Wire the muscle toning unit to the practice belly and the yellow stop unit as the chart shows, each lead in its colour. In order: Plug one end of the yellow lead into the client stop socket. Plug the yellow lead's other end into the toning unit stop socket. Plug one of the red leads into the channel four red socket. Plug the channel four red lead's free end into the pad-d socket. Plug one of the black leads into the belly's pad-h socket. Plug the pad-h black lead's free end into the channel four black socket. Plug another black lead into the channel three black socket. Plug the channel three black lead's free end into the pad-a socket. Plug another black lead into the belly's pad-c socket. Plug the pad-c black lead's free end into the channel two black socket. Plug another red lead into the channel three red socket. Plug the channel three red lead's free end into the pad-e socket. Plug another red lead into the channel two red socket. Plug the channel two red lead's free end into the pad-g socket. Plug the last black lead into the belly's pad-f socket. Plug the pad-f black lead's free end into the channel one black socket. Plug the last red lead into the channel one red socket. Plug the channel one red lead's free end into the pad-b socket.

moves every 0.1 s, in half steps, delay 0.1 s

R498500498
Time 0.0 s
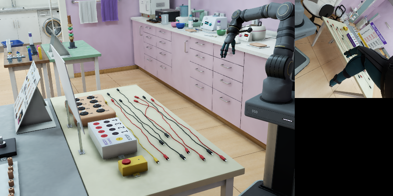C519 R610603704500600500429500429080t513490603i518589604m503590605e667546659

Rm500499500
Ri498500500m500484499
Ri496500500m500463488
Ri496500500m501453468
Ri497500500m502465463
hold
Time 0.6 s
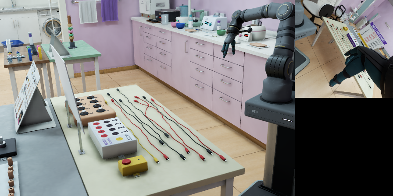C519 R610603704500600500429500429062t513490603i514589604m504540577e667546659

hold
Rm500499494
Rm500500496
R494502492t500506501i500495501
R487506482t500511501i500489501
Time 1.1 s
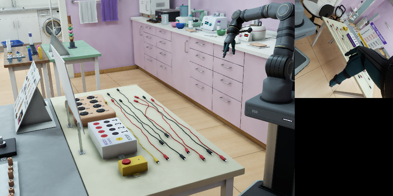C519 R610603704500600500429500429058t513491604i513587604m505536563e667546659

R483508477t500512501i500488501
Rt500512500i500487500
Rt500512500i500487500
Rt500512500i500488500
Rt500512500i500488500
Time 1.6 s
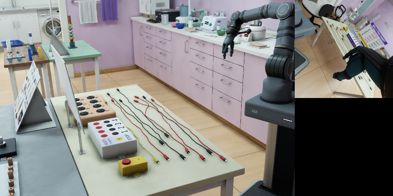C519 R608604701500600500429500429029t513510605i513567605m505536563e667545657

Rt500510500i500489500
Rt500508500i500495500
Rt500502500i500495500
R498498498t500504500
Rt500501500i500499500
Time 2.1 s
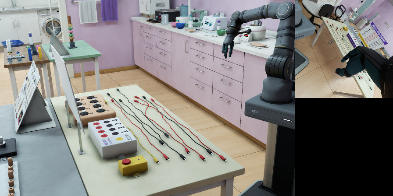C519 R608604701500600500429500429014t513520605i513556605m505536563e667545657

Rt500509498i500492498m500500498
Rt500503500i499500500m500500499
Rt500505499i500495499
Rt500498501i500503501m500500501
hold
B501499499
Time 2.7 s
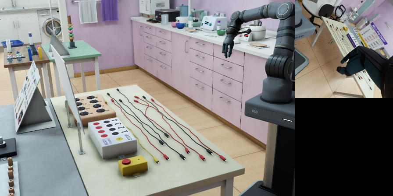C519 R608604701500600500429500429007t513525604i513553605m505536562e667545657

B507495490
B517488475
R494500498 B529480457
B538473443
B545467432
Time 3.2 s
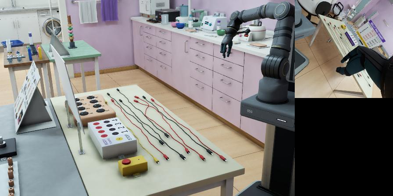C519 R604604704500600500424500435009t513523605i513555606m505536563e656545655

B549463426
B549463425
B546466430
B540470439
B532477452
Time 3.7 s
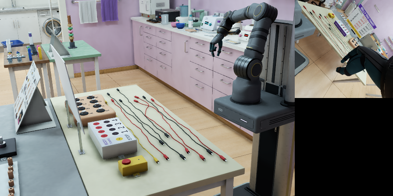C519 R592604713500600500410500456009t513523605i513555606m505536563e632545653

B521485469
B510494486
hold
hold
hold
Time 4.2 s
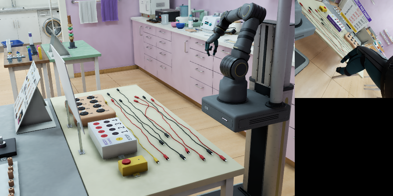C519 R589604717500600500407500463009t513523605i513555606m505536563e626545654

hold
R489502486498500496500
R477506469496498490500
R450512434489496470500
R425516403482492449500
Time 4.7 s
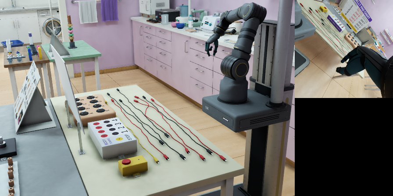C519 R587604714503600499407502462009t513523605i513555606m505536563e623543651

R404522375474490433500e362458449
R395528358471492429500e362472451
R393530352468496433500
R395532350466498441500
R397532350464500453500
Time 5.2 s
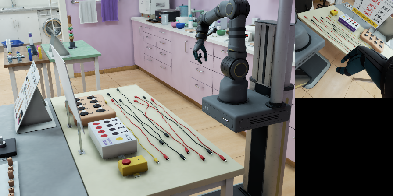C519 R570609688546587483418535454009t513523605i513555606m505536563e598537642

R395534350459500463500
R397536350457500472500
R399536350453500480500
R401538350452500488500
R403540348450502494500
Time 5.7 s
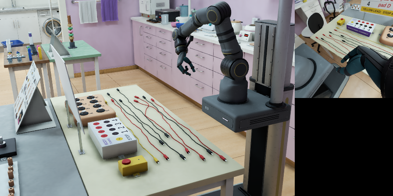C519 R550616656566565463428540443010t513523605i513555606m505536563e575542634

R403542348452504500500
R405544347454506504500
R407546349460508509500e441540466
R411548347464510511500e447542462
R415552347468514513500e451544458
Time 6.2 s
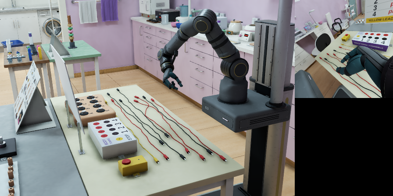C519 R531624625566549443428521434010t513523605i513555606m505536563e561550627

R417556347472516513500
R419560347480520509500
R423564347486522507500
R427570345492524506500
R433574348498528508500
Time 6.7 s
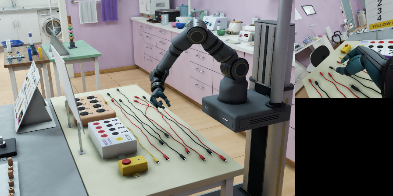C519 R515637593556542429420507440010t513523605i513555606m505536563e553560618

R439582350502532510500e488546438
R449588352505534514500
R461596363507530514500
R470598379508524512500
R483584411
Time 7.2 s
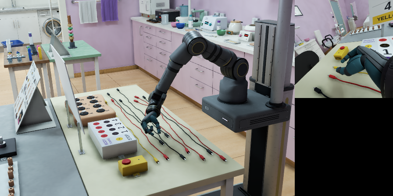C519 R504656563539546420410502457010t513523605i513555606m505536563e550571606

R490562442
R495532472
R496512488
hold
hold
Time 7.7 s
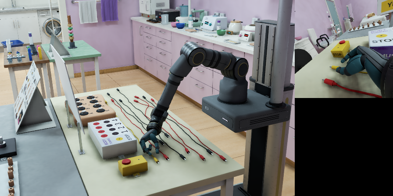C519 R503666553534548419408501461010t513523605i513555606m505536563e549578603

hold
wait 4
R500498502
R500498504
hold
hold
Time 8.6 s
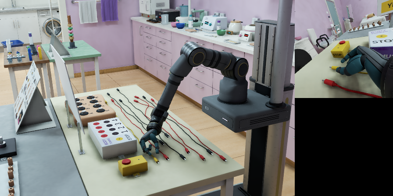C519 R503666553534548419408500461010t513523605i513555606m505536563e549577603

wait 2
R502500496
R504500490498500500500
R509504478494500498500
R511510472490502496500
R511520470488502496500
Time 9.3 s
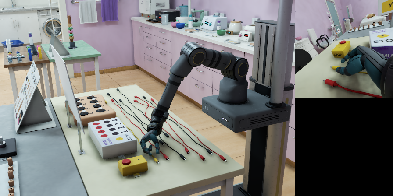C519 R504666551534547419408500461010t513523605i513555606m505536563e549579602

R509528476488502496500
R506528486
R502522494
hold
hold
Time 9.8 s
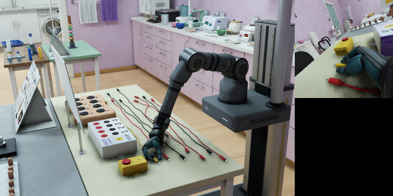C519 R505671547534541416407500462010t514523605i513555606m505536563e547584601

hold
Rt498500500i499501500
Rt498501499
Rt498505500i499497500
Rt499506500i500495500
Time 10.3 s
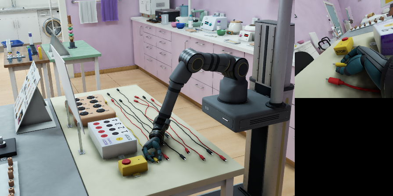C519 R505671547534541415407500462009t514523605i513555605m505536563e547584601

Ri500494500
Rt499506500i500493500
Rt499506499i501493499
R502504500t499502499i500495499
Rt499508498i501490497m500500499
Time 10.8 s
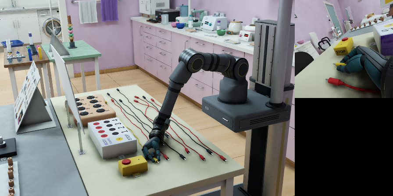C519 R505671547534541415407500462001t514529605i514550607m505536563e547584601

Rt500512496i502486495m500500497
Rt500515495i502483494
Rm500500497
R502500500m500500497
R502488500
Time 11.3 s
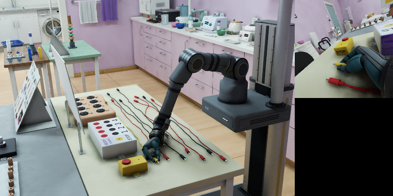C519 R505671547534541415407499462000t514530605i513549606m505537559e547584601

R504468492504498500500m500500497
R515444461512490498500e535446481
R529432421520482499500t500511497i502488496m500500497
R540436379530474499500t500508498i502491497
R547450354532474499500m500501499
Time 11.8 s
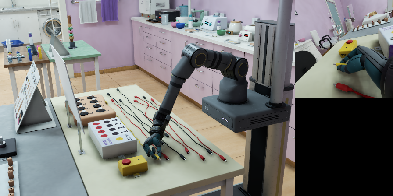C519 R508663539539546421410503457001t513529605i513549606m505537555e554575597

R550464340532478501500
R554474336530484503500t501511497i501490497
R556478334526492507500t501512496i501489496m500500499
R560482334522500511500t502513496i502487496e558524438
R564484336515508517500t501514495i502486495e564532436
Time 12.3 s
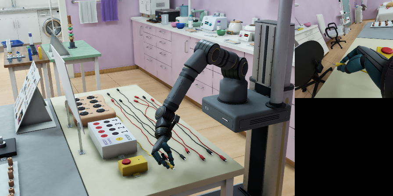C519 R519657507548562438416512447001t513530605i513549606m505538554e565574587

R570486340511512522500t502515495i503485494m500500499
R575490355509516528500
R577492371505518530500
R563494406501516524500
R546496440499512516500
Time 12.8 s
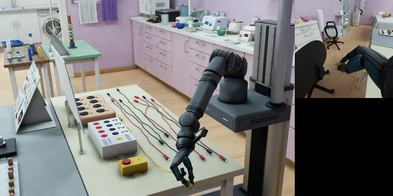C519 R534655477531574440411502455001t513530605i515549606m505538553e578582576

R521490475
R504482496t502511496i500489496e508492500
R485468523506502506500t501508498i499492498e526470501
R468458547514504510500t502508498m500500501e552460498
R453454570523508517500e570458494
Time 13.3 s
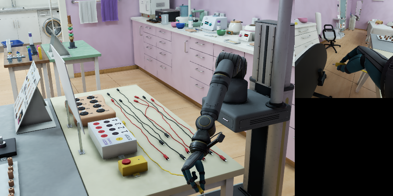C519 R537652473524576440409496459001t513530605i513549606m505537553e582580575

R441458584531510521500i501490497m500500502
R431464596539510525500t501510497i502489496m500500501
R422468603547508528500t501511496i502488496m500500499
R414472613555506532500t501513495i502487495
R408476619563502534500t501514495
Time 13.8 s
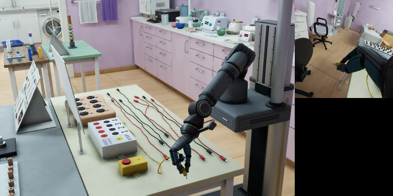C519 R524645491508591459408491462001t514529605i513549606m505538554e595576574

R404482621571498537500t501515495i503485495
R402490623577494535500
R402498621583492533500
R402506619585490529500i501484494e471558485
R408522609581490523500
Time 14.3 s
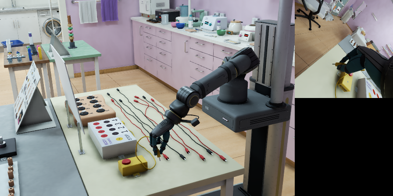C519 R503642516484598508412489454000t514530605i515549607m505537553e594582572

R419538595571490517500
R444550568548492510500
R467548539
R487534518508498502500t501511497i502488496
Rt500507498i501492497
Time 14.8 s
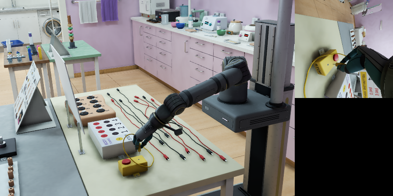C519 R490650533473586543415500447001t514530605i513549606m505537553e587592570

Rt500508498m500500501
hold
Rm500500502
hold
hold
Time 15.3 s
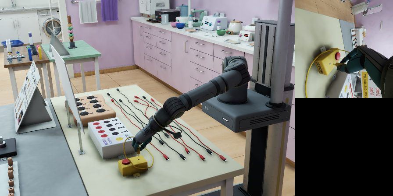C519 R489651533473586543415500447001t513529605i513549606m505537555e588593570

hold
hold
hold
hold
hold
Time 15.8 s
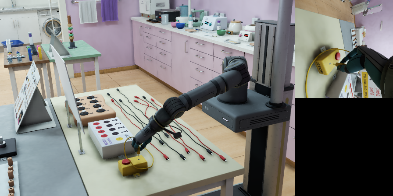C519 R490651533473586543415500447001t513529605i513549606m505537555e588593570

hold
R500506502498500500500
R500512502496500500500
R500516502
R498514502
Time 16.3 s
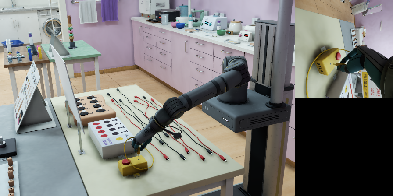C519 R490652533473586542415499447001t513529605i513549606m505537555e588593570

R496512502
R494510504
R496510502
R500508502
R502506500
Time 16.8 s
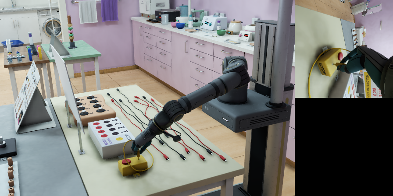C519 R489655533473587542415499447001t513529605i513549606m505537555e587594570

hold
hold
Rt501510497i501490497
Rt502511496i502489496m500500499
Rt502512496i502488496m500500498
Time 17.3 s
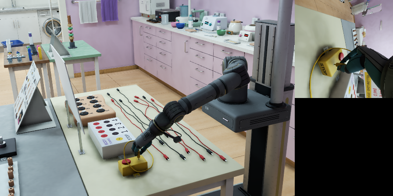C519 R489655533473587542415499447001t513530605i513549606m505537555e587594570

Rt502513495i502486495
Rt502514495i503485495
Rm500500499
hold
hold
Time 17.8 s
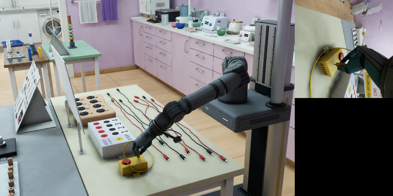C519 R489655533473587542415499447000t513530605i515549606m506538553e587594570

Ri501484494
R500504504t503521492i502477490
R500508504498500500500t504528486i505470484
R500510504498500502500t504529486
R500512504496500504500
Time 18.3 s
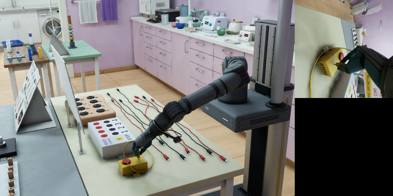C519 R489656533473587541415499447000t513531604i514549606m506538553e588594570

R500512504t505528486
R500510506498500504500
hold
R500508504498500502500
R500510504498500504500
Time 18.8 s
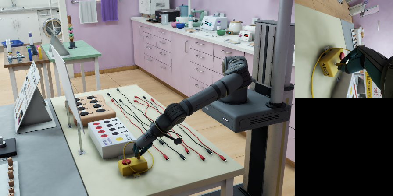C519 R489657533470587540416495447000t512531604i513549606m506538553e589595570

R500514504496500506500
R500518504496500508500
R500522506494500510500
R500524506494500508500
R500526506
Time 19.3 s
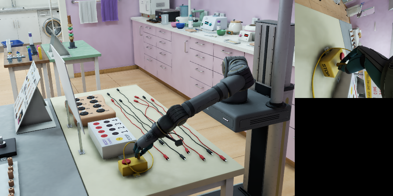C519 R490658533465586537416489447000t511532604i513549606m506538553e592597569

hold
hold
R498512504502500496500t505527487
R496506504504500494500
R496502504506500492500
